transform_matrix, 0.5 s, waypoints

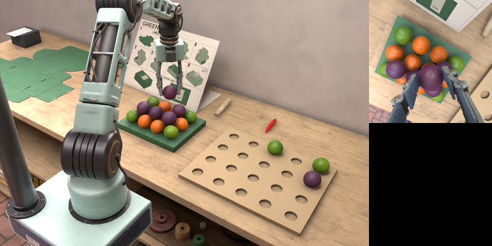R 579 191 163, -1 0 -100, 68 -73 -1, 51. Base. Camera -402 -537 842, 69 46 -56, 56 -83 0
matrix: 0.734 0.679 -0.013 0.579 0.679 -0.734 0.004 0.191 -0.007 -0.012 -1.000 0.163; gripper: 0.051
base: 0.000 0.000 0.000

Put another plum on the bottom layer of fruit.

matrix: 0.719 0.695 -0.003 0.583 0.695 -0.719 0.010 0.214 0.005 -0.010 -1.000 0.145; gripper: 0.048
